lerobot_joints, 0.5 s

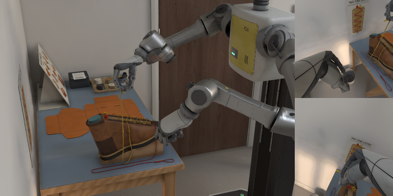R joints 61 23 -56 110 20 -86 86, 670 78 355, 22 31 -92, 97 -1 23, 0, tips 18 44 123, 19 57 124, 7 47 72, -11 45 65. L joints 19 65 -15 123 67 -73 52, 564 334 260, -17 -37 -91, -98 1 18, 4, tips 17 -36 122, 19 -65 124, 7 -47 80, -11 -44 71. Torso joints 833. Base. Camera 941 1406 935, -24 -88 -41, -96 27 -2
{"right_j1.pos": 61.2, "right_j2.pos": 23.5, "right_j3.pos": -55.8, "right_j4.pos": 109.8, "right_j5.pos": 20.2, "right_j6.pos": -86.1, "right_j7.pos": 85.9, "right_grip.pos": 0, "right_thumb_x.pos": 18.5, "right_thumb_y.pos": 43.9, "right_thumb_z.pos": 122.9, "right_index_x.pos": 19.4, "right_index_y.pos": 57.3, "right_index_z.pos": 124.1, "right_middle_x.pos": 6.6, "right_middle_y.pos": 46.8, "right_middle_z.pos": 72.4, "right_ring_x.pos": -11.0, "right_ring_y.pos": 45.1, "right_ring_z.pos": 64.9, "left_j1.pos": 19.0, "left_j2.pos": 64.8, "left_j3.pos": -15.3, "left_j4.pos": 123.3, "left_j5.pos": 66.7, "left_j6.pos": -73.4, "left_j7.pos": 52.5, "left_grip.pos": 4, "left_thumb_x.pos": 17.3, "left_thumb_y.pos": -35.9, "left_thumb_z.pos": 122.3, "left_index_x.pos": 18.8, "left_index_y.pos": -65.3, "left_index_z.pos": 123.9, "left_middle_x.pos": 6.7, "left_middle_y.pos": -46.8, "left_middle_z.pos": 80.2, "left_ring_x.pos": -11.0, "left_ring_y.pos": -43.7, "left_ring_z.pos": 71.2, "t1.pos": 832.8, "forward.pos": 0.0, "left.pos": 0.0, "turn_left.pos": 0.0}

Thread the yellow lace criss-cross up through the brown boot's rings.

{"right_j1.pos": 51.6, "right_j2.pos": 26.2, "right_j3.pos": -60.2, "right_j4.pos": 108.7, "right_j5.pos": 10.2, "right_j6.pos": -73.4, "right_j7.pos": 87.0, "right_grip.pos": 0, "right_thumb_x.pos": 18.5, "right_thumb_y.pos": 48.2, "right_thumb_z.pos": 120.9, "right_index_x.pos": 19.8, "right_index_y.pos": 53.3, "right_index_z.pos": 122.1, "right_middle_x.pos": 6.4, "right_middle_y.pos": 47.0, "right_middle_z.pos": 72.8, "right_ring_x.pos": -11.0, "right_ring_y.pos": 45.1, "right_ring_z.pos": 65.0, "left_j1.pos": 20.3, "left_j2.pos": 63.8, "left_j3.pos": -16.5, "left_j4.pos": 123.6, "left_j5.pos": 65.3, "left_j6.pos": -74.0, "left_j7.pos": 53.7, "left_grip.pos": 4, "left_thumb_x.pos": 17.1, "left_thumb_y.pos": -35.8, "left_thumb_z.pos": 122.2, "left_index_x.pos": 18.7, "left_index_y.pos": -65.3, "left_index_z.pos": 123.8, "left_middle_x.pos": 7.1, "left_middle_y.pos": -47.2, "left_middle_z.pos": 80.6, "left_ring_x.pos": -11.0, "left_ring_y.pos": -43.7, "left_ring_z.pos": 71.2, "t1.pos": 832.0, "forward.pos": 0.0, "left.pos": 0.0, "turn_left.pos": 0.0}
